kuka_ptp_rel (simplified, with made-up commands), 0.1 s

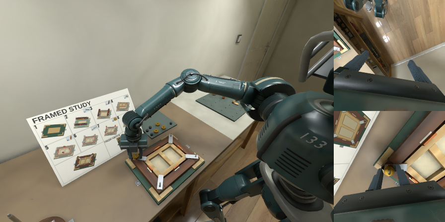R joints 96 19 -119 63 -72 69 125, 578 -153 859, 0 0 -100, -100 -7 0, 36. L joints -19 123 29 123 120 -79 44, 349 290 1057, 0 0 -100, 0 100 0, 110. Torso joints 377. Base. Camera 482 296 1432, -6 -82 -57, -100 3 6

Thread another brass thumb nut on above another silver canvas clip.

R: PTP_REL {A1 0.95, A2 0.52, A3 0.32, A4 0.58, A5 0.22, A6 0.91, A7 -1.03}
L: PTP_REL {A1 -0.06, A2 0.05, A3 0.02, A4 -0.04, A5 0.01, A6 0.03, A7 -0.01}
